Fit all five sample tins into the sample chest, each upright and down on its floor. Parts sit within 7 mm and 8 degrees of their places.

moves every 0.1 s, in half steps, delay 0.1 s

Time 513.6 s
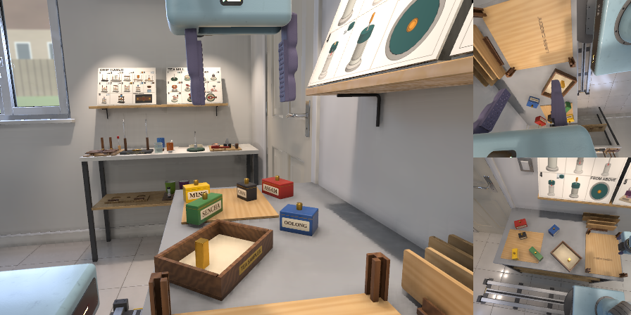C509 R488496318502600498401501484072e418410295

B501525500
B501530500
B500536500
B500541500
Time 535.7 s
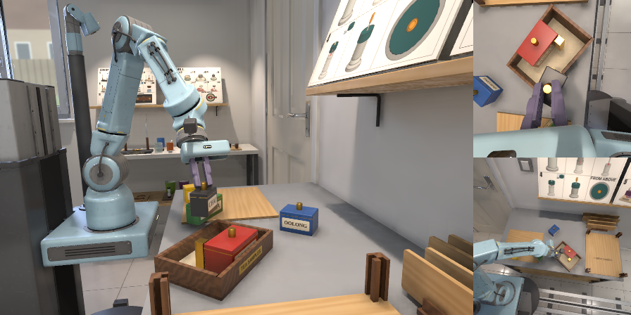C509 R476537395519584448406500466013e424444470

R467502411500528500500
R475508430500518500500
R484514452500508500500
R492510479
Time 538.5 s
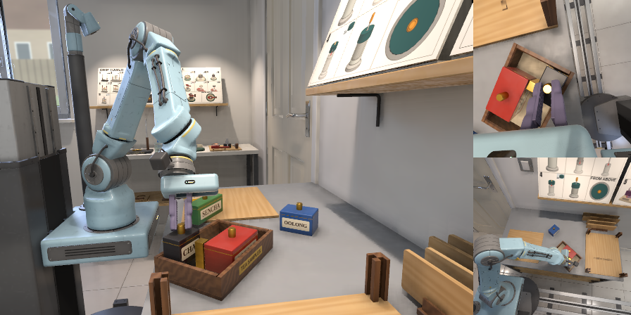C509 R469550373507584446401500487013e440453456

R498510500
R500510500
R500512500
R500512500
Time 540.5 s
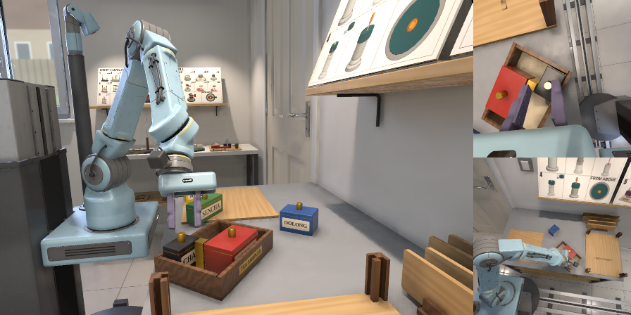C509 R469548374508584446401500485034e438452456

R565484539500472500500
R568494541500468500500
R572500542500464500500
R573500544500464498500
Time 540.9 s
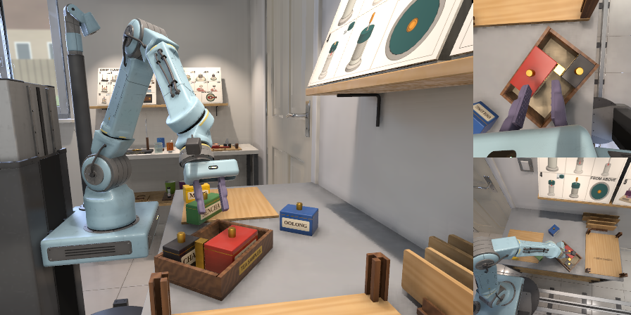C509 R483545382520583448407500464034e435450459

R571500545500466498500
R571500545498466498500
R571500545500464498500
R568500543500466500500
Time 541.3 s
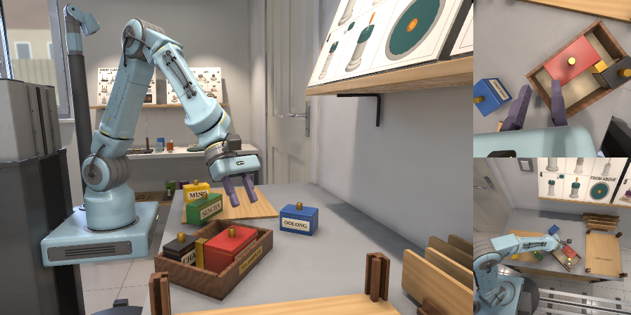C509 R498545392533583454419500441034e435450458

R571500545500466498500
R571502546500466498500
R568500543500466498500e500510461
R569502545500464500500e500514453
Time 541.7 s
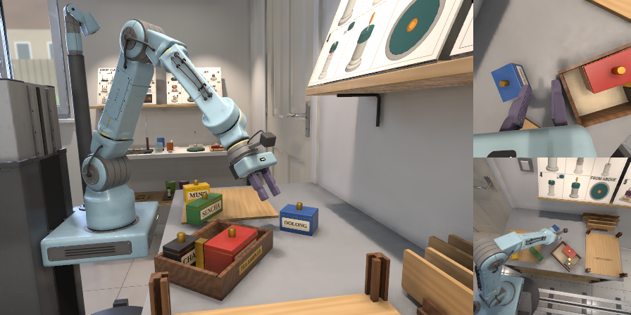C509 R515545403546582466440500420034e436452451

R568502543500464500500e506518452
R566506543500468498500e511520453
R554514534502476498500
R538522525502486498500
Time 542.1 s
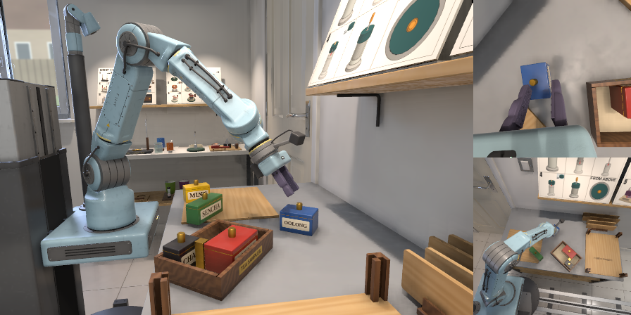C509 R527546411552582476458500409034e437455443

R519518514500494500500
hold
hold
hold
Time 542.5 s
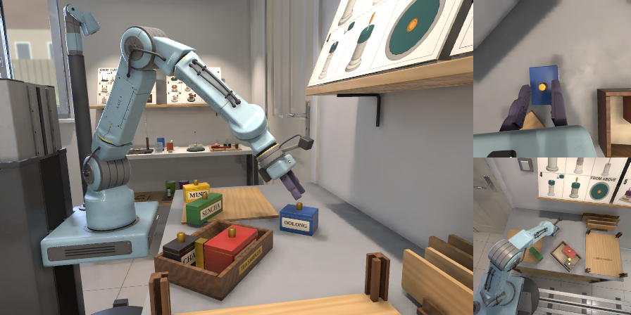C509 R531548414553582478462500407034e441458441

R503510504
R504520507
R504528509
R504526509500500500495
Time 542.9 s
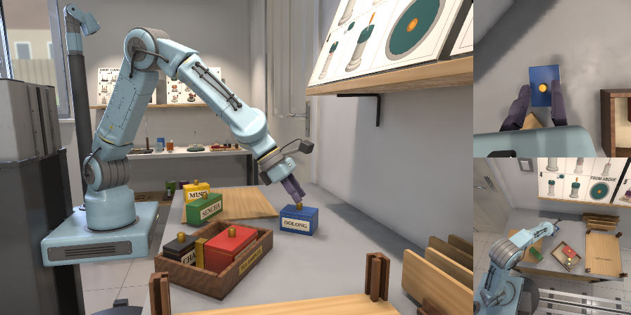C509 R532551415553582478462500407034e442458442

R504522509
R502514508500500500485
R501508506
R503504504500500500484
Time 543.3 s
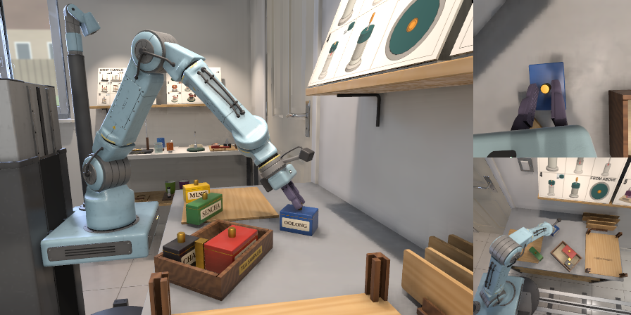C509 R532555416553582478462500407018e446460444

R503502504
R501500504
hold
hold
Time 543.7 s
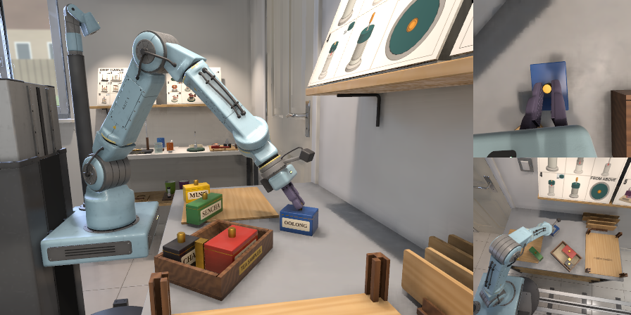C509 R532555417553582478462500407013e447460445

hold
R500476498500502500500
R497452496500506500500
R493442495500518500500
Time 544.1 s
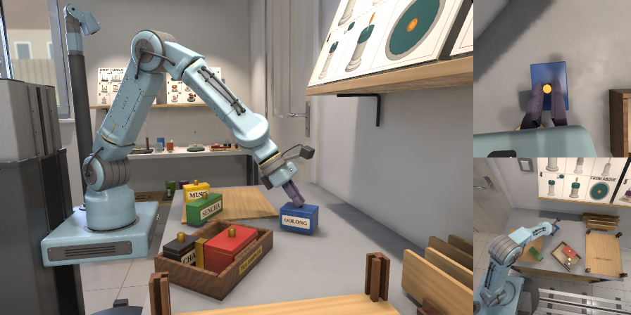C509 R532552417553582478461500408013e446459445

R488448492500530500500
R481452490500536498500
R472458483500538498500
R465466481500538500500
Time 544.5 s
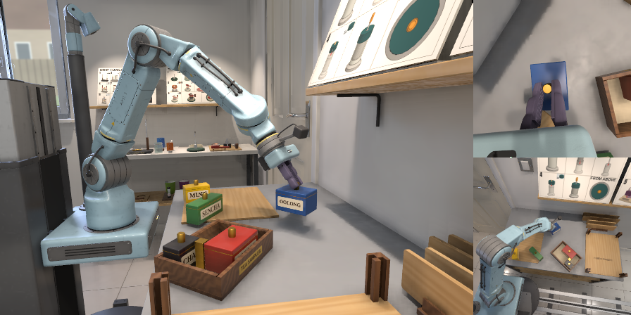C509 R529541415547582467442501419013e441455452

R463472479500538502500
R458478476500538500500
R456484474500536500500
R454488477500536500500
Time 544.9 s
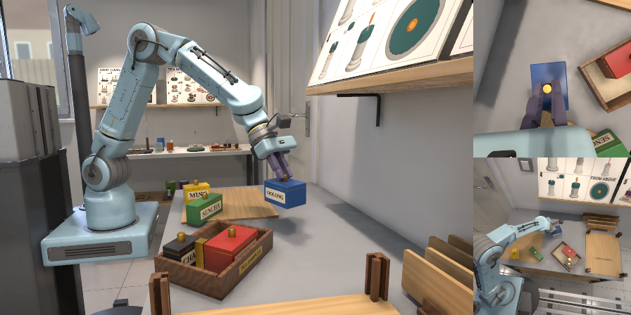C509 R520536410536582455421501439013e439452459

R452494477500536500500
R452498475500538500500
R452498473500538500500
R452498475500536502500
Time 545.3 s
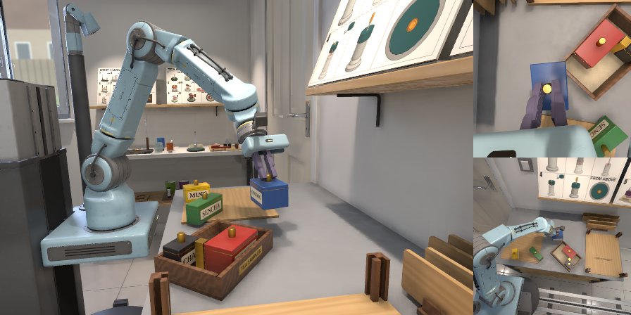C509 R510535404522582447407501463013e437450462

R450500476500536502500
R452500477500538500500
R452500477500538500500
R452500475500538500500
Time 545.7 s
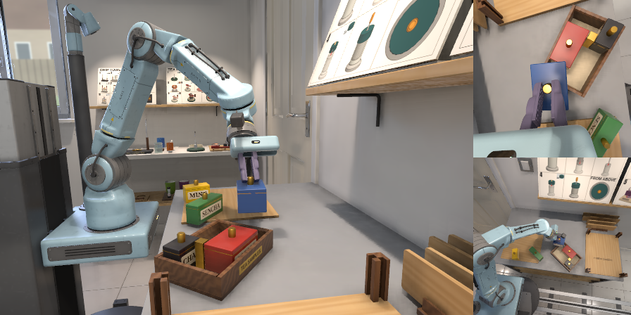C509 R500534399506582443400501490013e437450464

R452500475500536500500
R450500478500536500500
R450500478500538500500
R452504477500538502500
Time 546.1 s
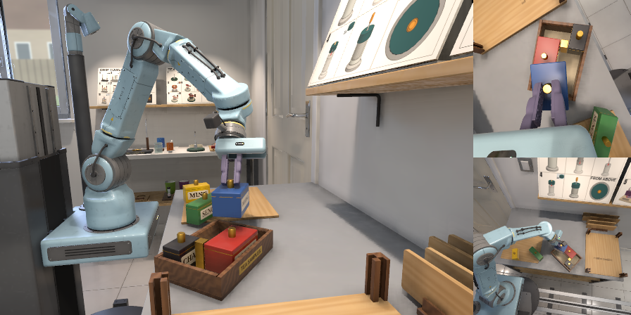C509 R489535394491582444402501518013e437450463

R455510479500534502500
R462520483500524500500
R473528487500514500500
R487520495
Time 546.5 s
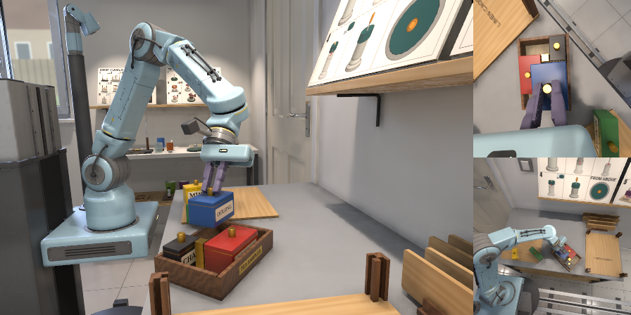C509 R480538390478582447408500539013e439452461

R496506499
hold
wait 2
R500502498500502500500
R501506496
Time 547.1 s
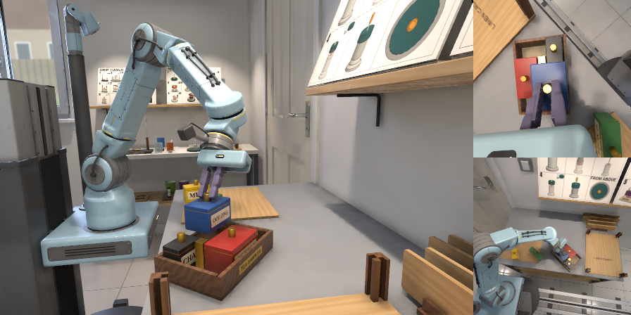C509 R479540389477582448408500540013e440452461

R501508496
R500508500
R500510500
R500510500
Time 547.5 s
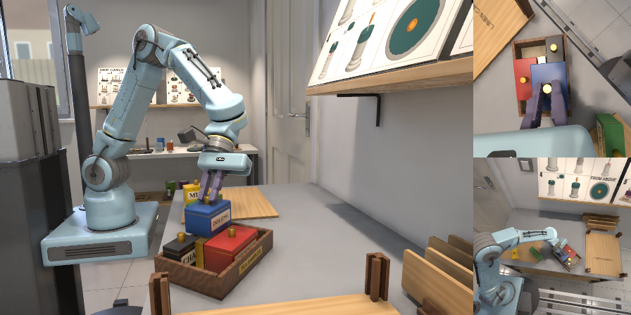C509 R479541389477582448409500541013e441453460

R502510498
R502510498
R502510498
R500508498
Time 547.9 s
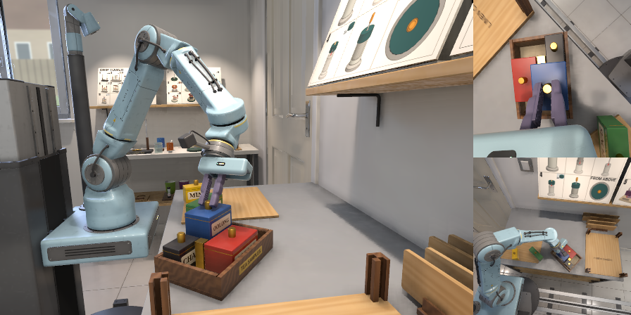C509 R479544388477582448409500541013e443454459

R500510498
R500510500
R500510500
R500510500
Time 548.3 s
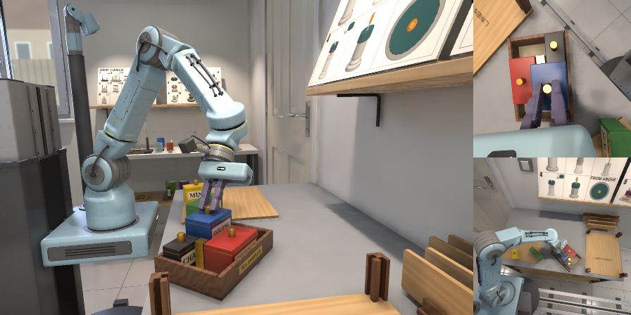C509 R479546388477582448409500541013e444455459

R500510500
R500510500
R500510500
R500510500
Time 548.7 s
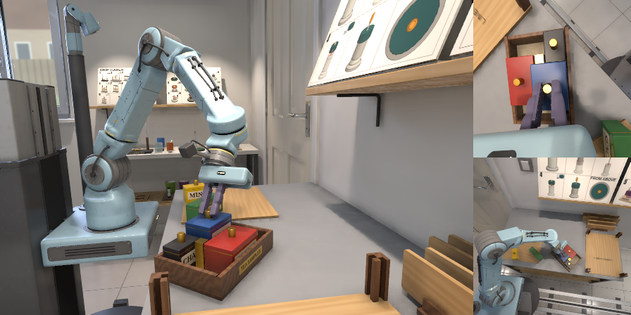C509 R479548388477582448409500541013e446456459

R498510498
R498510498
R500510500
R500510502
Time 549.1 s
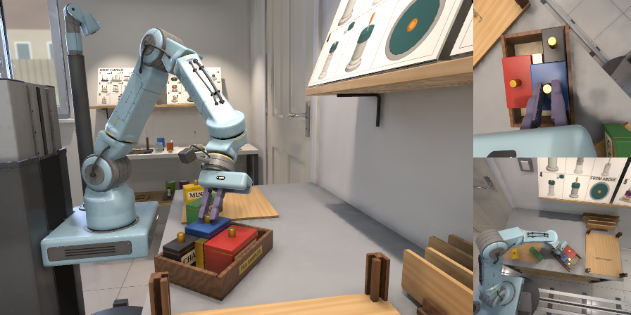C509 R479550388477582448409500541013e447456458

R500510500
R500510500
R500510500
R500510500
